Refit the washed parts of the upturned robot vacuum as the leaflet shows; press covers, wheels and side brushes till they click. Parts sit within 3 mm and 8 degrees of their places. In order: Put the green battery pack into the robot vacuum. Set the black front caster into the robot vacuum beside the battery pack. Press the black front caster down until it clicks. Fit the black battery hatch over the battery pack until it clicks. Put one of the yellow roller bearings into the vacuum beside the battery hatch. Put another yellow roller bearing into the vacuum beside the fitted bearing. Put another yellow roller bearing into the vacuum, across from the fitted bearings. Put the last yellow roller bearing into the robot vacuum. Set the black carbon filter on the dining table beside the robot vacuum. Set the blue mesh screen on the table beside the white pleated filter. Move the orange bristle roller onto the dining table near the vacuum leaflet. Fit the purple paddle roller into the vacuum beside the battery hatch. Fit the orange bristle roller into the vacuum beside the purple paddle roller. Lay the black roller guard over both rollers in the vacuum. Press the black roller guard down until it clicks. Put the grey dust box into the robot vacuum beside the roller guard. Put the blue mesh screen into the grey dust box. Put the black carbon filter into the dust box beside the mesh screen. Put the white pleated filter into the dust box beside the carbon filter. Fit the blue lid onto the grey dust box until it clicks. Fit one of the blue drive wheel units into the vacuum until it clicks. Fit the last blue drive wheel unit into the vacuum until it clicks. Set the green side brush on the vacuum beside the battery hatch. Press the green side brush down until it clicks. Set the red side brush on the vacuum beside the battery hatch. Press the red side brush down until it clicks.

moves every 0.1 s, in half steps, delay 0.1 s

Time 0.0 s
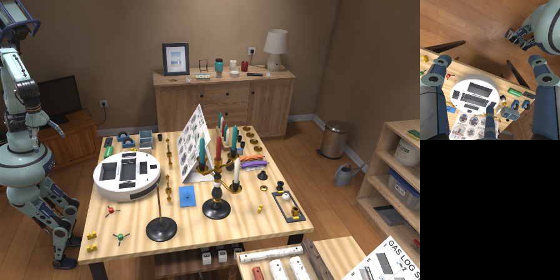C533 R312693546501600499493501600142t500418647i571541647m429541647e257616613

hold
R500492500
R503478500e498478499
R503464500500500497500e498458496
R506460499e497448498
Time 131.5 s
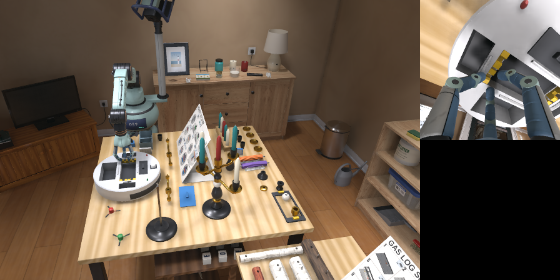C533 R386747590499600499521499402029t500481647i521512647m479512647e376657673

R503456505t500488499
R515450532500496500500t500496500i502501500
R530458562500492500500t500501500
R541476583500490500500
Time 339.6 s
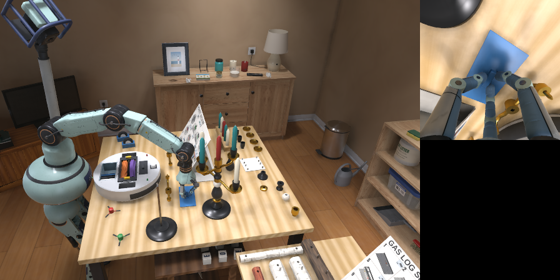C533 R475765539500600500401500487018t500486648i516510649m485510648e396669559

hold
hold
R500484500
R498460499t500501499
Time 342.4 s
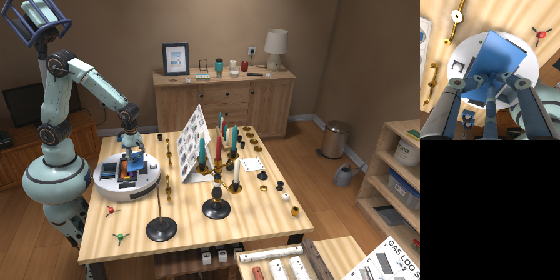C533 R408724556500600500401500483017t500487646i515511649m485511649e337612574

B460518500
B466515500
B480509500
hold
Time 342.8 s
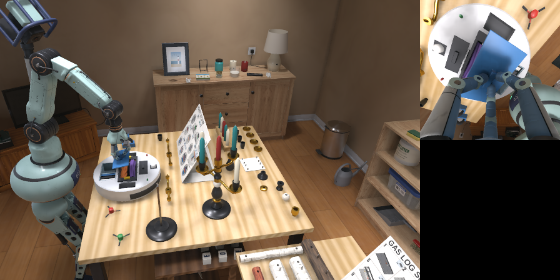C533 R390723561501600500401501483017t500487646i515511649m485511649e322612578

hold
hold
hold
hold
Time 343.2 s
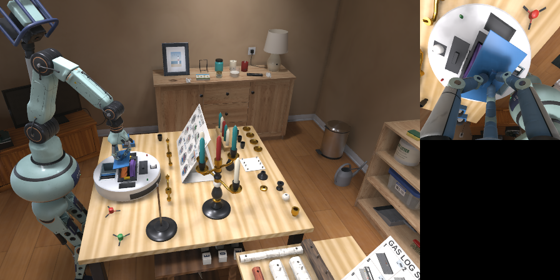C533 R392723560500600500401500483017t500487646i515511649m485511649e323612578

hold
hold
R489510504500500503500
R474522507499500504500
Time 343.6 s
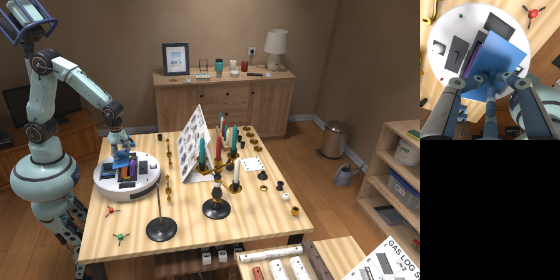C533 R391724561499600500401499483017t500487646i515511649m485511649e322612578

R456536511497500510500
R445546515496500515500
R441552517498500516500
R445550515496500515500
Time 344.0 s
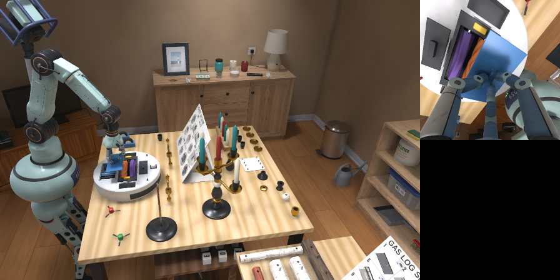C533 R380734564490600498402490484017t500487646i515511649m485511649e324612578

R455544513497498510500
R466538511499498507500
R478526506499500504500
R488516503
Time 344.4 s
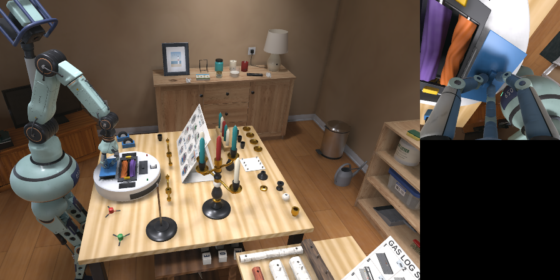C533 R372742566484599496403484483017t500487646i515511649m485511649e327614579

R496508502
hold
hold
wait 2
R500506500502500501500
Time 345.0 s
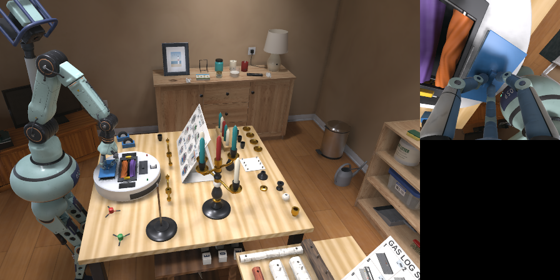C533 R371743566484599496403484483017t500487646i515511649m485511649e328614579

R499512502
R499512502503500500500
R499508502
R500508500
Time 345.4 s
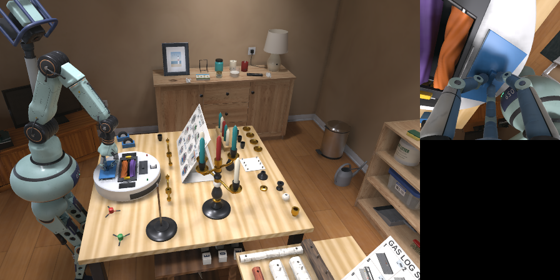C533 R371745566484599498403484483017t500487646i515511649m485511649e330615578

R500510500
R500510500
R500508500
hold
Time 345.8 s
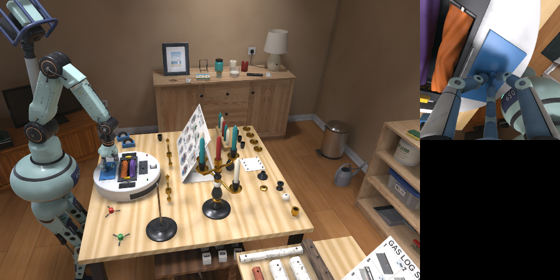C533 R371747566484599498403484483017t500488646i515511649m485511649e331615578

Rt500501501
Rt500503501
Rt500506500
R500504500
R498512499t500504499m502495499
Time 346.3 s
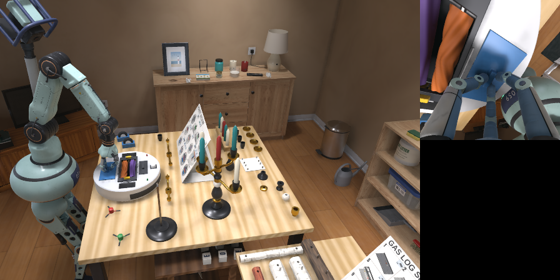C533 R371747566484599498403484483017t500488647i515512649m485512649e331615578

R497520500
R496524499
R496528499
R496528499i499496499
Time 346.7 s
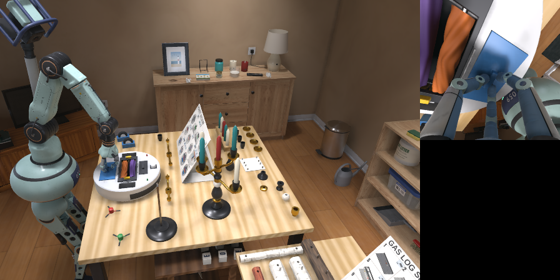C533 R372748566485599498403485483017t500490646i515513649m485513649e332616578

Rt500501500m501495499
hold
hold
R494512498500500503500i499496500m501496500
R494500498i500499500m500499500
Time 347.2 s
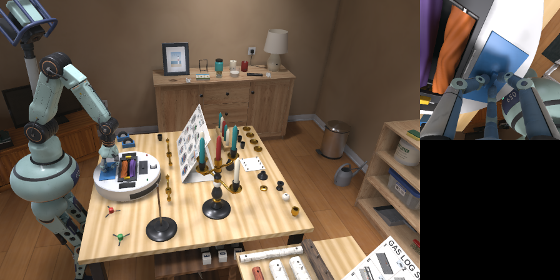C533 R372748566484599498403484483018t500490646i515514649m485514649e332616578

R493498499t500499500i501501500m499501500
R491500498t500498499i503502499m497502499
R491500498t500496499i505503500m495503500
Rt500489499i506501499m493501499
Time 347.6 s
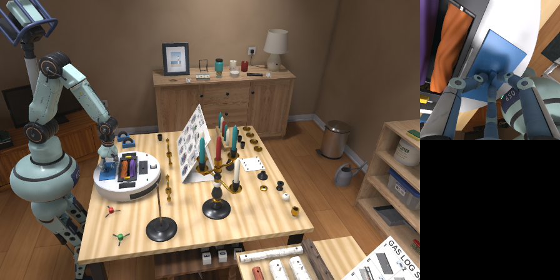C533 R370747566484599498403484483025t500485647i518515648m483515648e331615578

R496502499t500488500i504499499m496499499
Rt500488500i502497499m498497499
Rt500490501i500498499m500498499
Ri500498499m500498499
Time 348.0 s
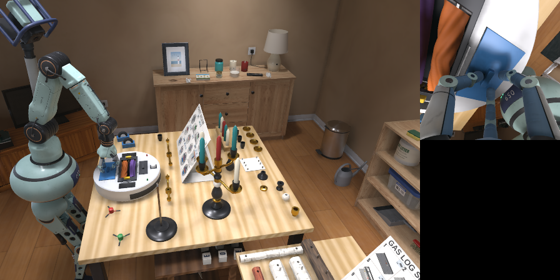C533 R370747566484599498403484483034t500476645i521513647m479513648e331615578

R502498501t500487501i506502499m494502499
R502486514t500486502
R504474531500496500500t500488501i505503500
R505474562501482498500t500501501
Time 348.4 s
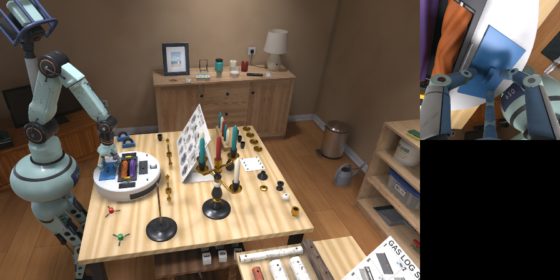C533 R370744569484599498403484482050t500462646i526515646m474515647e328614579

R506482589501464496500t500506500
R507490605501450496500t500507500
R507498605504442495500t500504500
R506502599505440497500
